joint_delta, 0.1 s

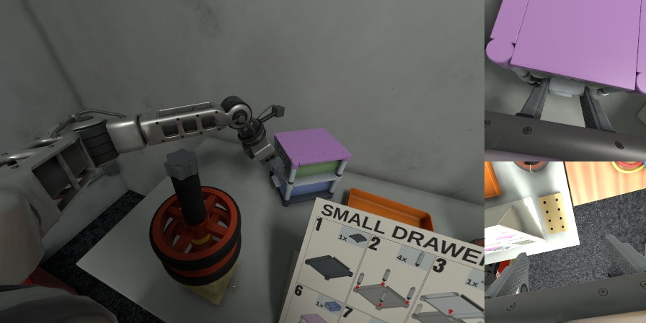R joints 26 113 -13 99 113 -100 3, 300 -501 319, 0 0 -100, 0 -100 0, 110. L joints 71 43 -75 91 -99 57 -9, 553 117 118, 33 -46 -82, -81 -58 0, 45. Torso joints 363. Base. Head 24 40. Camera 118 35 485, 70 31 -64, 41 -91 0

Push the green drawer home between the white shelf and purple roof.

R499500501499500500500500 L496500498501496495503490 B500500500
